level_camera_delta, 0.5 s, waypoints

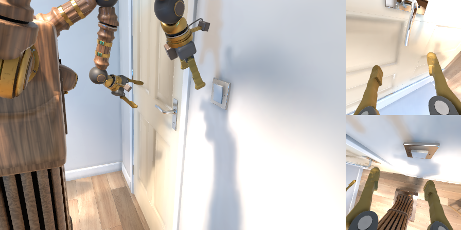R 64 121 692, 36 81 45, 35 34 -88, 100. L -151 290 1039, 66 50 56, -16 82 -54, 100. Camera 1373, 2 35 94, 100 -5 0

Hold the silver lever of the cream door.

R526532490519504490500 L555548507532534482500
